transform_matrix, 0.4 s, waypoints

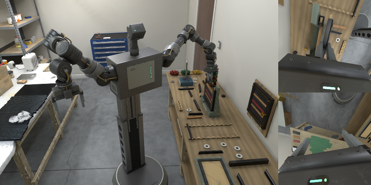R 378 -538 1450, 0 0 -100, 0 100 0, 110. L 99 725 1130, 19 -10 -98, -50 -87 0, 13. Base. Camera 1284 -655 2001, -76 42 -49, 50 86 -5
right matrix: -1.000 0.000 0.000 0.378 0.000 1.000 0.001 -0.538 0.000 0.001 -1.000 1.450; gripper: 0.110
left matrix: 0.848 -0.497 0.185 0.099 -0.486 -0.868 -0.103 0.725 0.212 -0.002 -0.977 1.130; gripper: 0.013
base: 0.000 0.000 0.000

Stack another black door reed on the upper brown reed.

right matrix: -1.000 0.000 0.000 0.378 0.000 1.000 0.000 -0.537 0.000 0.000 -1.000 1.450
left matrix: 0.848 -0.496 0.185 0.095 -0.486 -0.868 -0.102 0.757 0.211 -0.003 -0.977 1.105; gripper: 0.000
